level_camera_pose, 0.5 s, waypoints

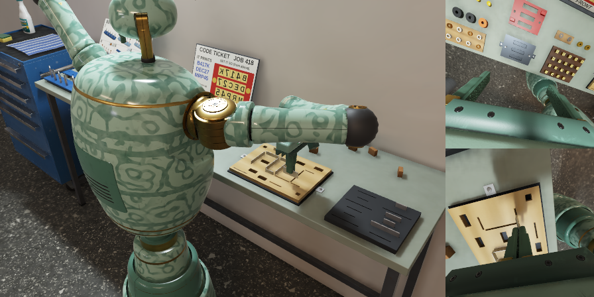R 192 737 1022, 1 100 -1, -67 0 -75, 1. L -356 458 1497, 0 100 0, 83 0 -56, 110. Base. Camera 1692, -2 54 84, 100 3 0
R548684506501600499433500425001 L411615624500600500583500444110 B500500500

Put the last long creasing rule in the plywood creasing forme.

R542689512500600500433500425000
